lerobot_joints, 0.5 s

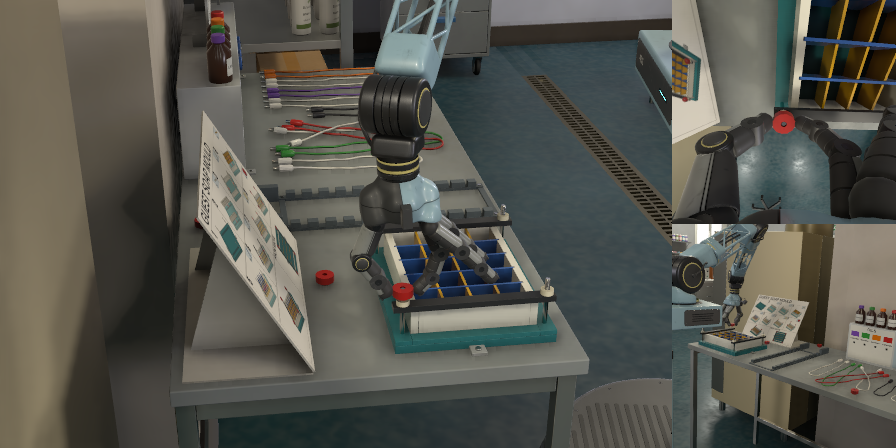R joints -17 60 42 86 -44 54 -120, 602 518 990, -5 -1 -100, -98 -21 5, 28, tips 0 -27 176, 30 125 157, 0 24 178, -30 125 157. Torso joints 663. Base. Camera 571 1829 1736, 9 -89 -44, -100 -9 -2
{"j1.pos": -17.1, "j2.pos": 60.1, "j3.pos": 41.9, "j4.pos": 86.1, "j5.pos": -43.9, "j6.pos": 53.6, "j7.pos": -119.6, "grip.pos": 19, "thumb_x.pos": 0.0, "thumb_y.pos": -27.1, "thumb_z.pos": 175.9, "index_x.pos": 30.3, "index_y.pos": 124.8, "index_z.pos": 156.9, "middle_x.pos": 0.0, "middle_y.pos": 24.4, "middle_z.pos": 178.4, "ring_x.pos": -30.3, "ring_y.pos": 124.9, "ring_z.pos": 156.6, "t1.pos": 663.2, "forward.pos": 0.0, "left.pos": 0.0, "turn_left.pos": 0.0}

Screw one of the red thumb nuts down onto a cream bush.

{"j1.pos": -21.5, "j2.pos": 56.1, "j3.pos": 32.9, "j4.pos": 87.6, "j5.pos": -34.0, "j6.pos": 47.2, "j7.pos": -81.6, "grip.pos": 7, "thumb_x.pos": 0.0, "thumb_y.pos": -13.1, "thumb_z.pos": 170.9, "index_x.pos": 30.3, "index_y.pos": 114.9, "index_z.pos": 164.6, "middle_x.pos": 0.0, "middle_y.pos": 1.8, "middle_z.pos": 169.3, "ring_x.pos": -30.3, "ring_y.pos": 114.6, "ring_z.pos": 164.9, "t1.pos": 663.2, "forward.pos": -0.1, "left.pos": 0.0, "turn_left.pos": 0.0}
